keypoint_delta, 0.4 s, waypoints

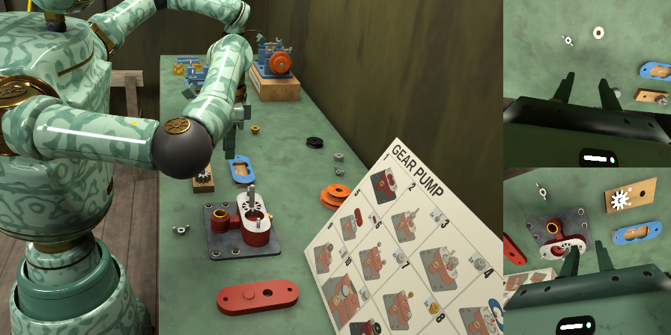R -33 453 858, 0 100 0, -17 0 98, 30. L -41 445 1273, -1 100 0, 9 0 -100, 46. Base. Camera 607, 2 50 87, 100 -4 0

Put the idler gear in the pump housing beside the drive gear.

R431564581499501502499500502 L500500500 B500500500
